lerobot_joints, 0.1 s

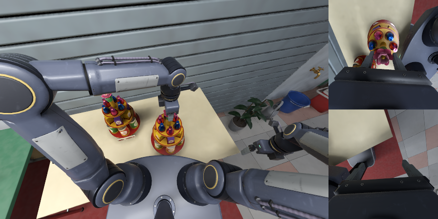R joints 10 -11 -42 129 -27 46 -33, 176 -440 221, 0 0 -100, -7 -100 0, 110. L joints -29 24 23 101 -22 74 -19, 323 -24 348, 0 -1 -100, -99 -15 0, 53. Torso joints 573. Base. Head 0 56. Camera 42 -1 795, 56 0 -83, 0 -100 0
{"right_j1.pos": 10.5, "right_j2.pos": -11.3, "right_j3.pos": -42.5, "right_j4.pos": 128.7, "right_j5.pos": -27.3, "right_j6.pos": 46.4, "right_j7.pos": -32.6, "right_grip.pos": 100, "left_j1.pos": -29.3, "left_j2.pos": 24.2, "left_j3.pos": 23.5, "left_j4.pos": 101.3, "left_j5.pos": -22.2, "left_j6.pos": 73.8, "left_j7.pos": -19.5, "left_grip.pos": 48, "t1.pos": 573.3, "forward.pos": 0.0, "left.pos": 0.0, "turn_left.pos": 0.0, "pan.pos": 0.0, "tilt.pos": 56.1}

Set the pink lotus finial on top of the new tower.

{"right_j1.pos": 10.5, "right_j2.pos": -11.3, "right_j3.pos": -42.4, "right_j4.pos": 128.7, "right_j5.pos": -27.3, "right_j6.pos": 46.5, "right_j7.pos": -32.6, "right_grip.pos": 100, "left_j1.pos": -29.2, "left_j2.pos": 24.1, "left_j3.pos": 23.5, "left_j4.pos": 101.5, "left_j5.pos": -22.1, "left_j6.pos": 73.8, "left_j7.pos": -19.5, "left_grip.pos": 58, "t1.pos": 573.2, "forward.pos": 0.0, "left.pos": 0.0, "turn_left.pos": 0.0, "pan.pos": -0.1, "tilt.pos": 56.1}
